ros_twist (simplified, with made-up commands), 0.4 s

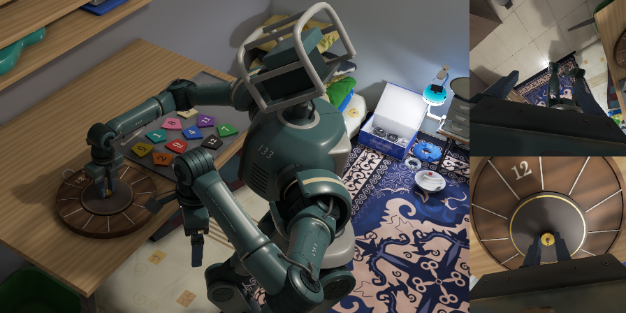R 494 -271 49, 0 0 -100, -81 -59 0, 25. L 329 259 387, 0 0 -100, 0 -100 0, 110. Base. Camera 495 1154 1412, -20 -73 -65, -98 21 6

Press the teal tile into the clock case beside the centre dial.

right_twist: {linear: {x: 0.000, y: 0.000, z: 0.005}, angular: {x: -0.01, y: -0.01, z: 0.02}}
right_gripper: {position: 0.038}
left_twist: {linear: {x: 0.000, y: 0.000, z: 0.000}, angular: {x: 0.00, y: 0.00, z: 0.00}}
left_gripper: {position: 0.110}
cmd_vel: {linear: {x: 0.000, y: 0.000}, angular: {z: 0.000}}
